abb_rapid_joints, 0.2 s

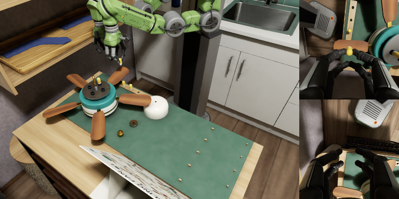R joints -6 -22 78 62 105 165 -5, 462 -156 138, 0 0 -100, -45 89 0, 31, tips 18 -24 146, 18 23 146, -18 23 146, -18 -23 146. L joints -23 -6 83 41 104 165 -28, 488 29 187, -1 1 -100, 90 43 0, 10, tips 18 13 146, 18 -13 146, -18 -5 145, -18 6 145. Torso joints 752. Base. Camera 888 878 786, -41 -59 -69, -81 59 -3
T_ROB_R: MoveAbsJ [-6.3,-21.7,77.8,62.0,105.1,164.6,-5.4], vmax, fine, tool0;
T_ROB_R: g_MoveTo 31.1;
T_ROB_R: Set_thumb [18.2,-23.8,146.3];
T_ROB_R: Set_index [18.4,23.3,146.1];
T_ROB_R: Set_middle [-18.4,23.1,146.1];
T_ROB_R: Set_ring [-18.4,-23.0,146.1];
T_ROB_L: MoveAbsJ [-22.7,-5.7,82.6,41.2,104.3,165.2,-27.7], vmax, fine, tool0;
T_ROB_L: g_MoveTo 10.2;
T_ROB_L: Set_thumb [18.4,13.2,146.0];
T_ROB_L: Set_index [18.4,-13.0,145.9];
T_ROB_L: Set_middle [-18.4,-4.7,145.3];
T_ROB_L: Set_ring [-18.4,5.6,145.2];
Set_torso [752.4];
Set_base [0.0,0.0,0.0];

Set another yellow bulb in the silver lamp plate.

T_ROB_R: MoveAbsJ [-6.3,-21.6,77.8,61.9,105.1,164.6,-5.4], vmax, fine, tool0;
T_ROB_R: g_MoveTo 31.2;
T_ROB_R: Set_thumb [18.2,-23.9,146.2];
T_ROB_R: Set_index [18.4,23.4,146.1];
T_ROB_R: Set_middle [-18.4,22.8,146.2];
T_ROB_R: Set_ring [-18.4,-23.1,146.0];
T_ROB_L: MoveAbsJ [-23.0,8.9,73.6,35.9,104.9,164.7,-23.5], vmax, fine, tool0;
T_ROB_L: g_MoveTo 0.0;
T_ROB_L: Set_thumb [18.4,-2.2,139.1];
T_ROB_L: Set_index [18.4,9.4,135.3];
T_ROB_L: Set_middle [-18.4,14.9,134.0];
T_ROB_L: Set_ring [-18.4,-14.3,134.1];
Set_base [-0.1,-0.1,0.0];
